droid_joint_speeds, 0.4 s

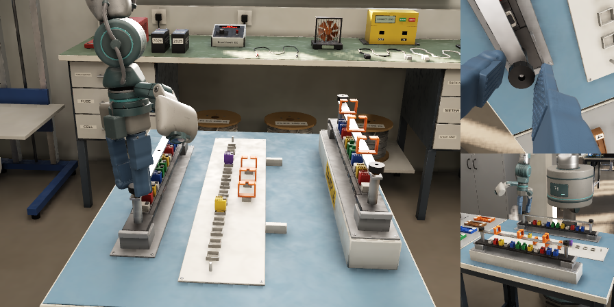R joints 4 49 115 -20 10 134, 533 -46 109, 10 -6 -99, 87 -47 12, 33. Torso joints 411. Base. Camera 875 -800 504, -22 90 -38, 97 24 1

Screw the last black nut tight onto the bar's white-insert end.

[0.04, 0.00, 0.01, 1.12, -0.04, -2.50, 0.64, 0.000, 0.000, 0.000, 0.000]
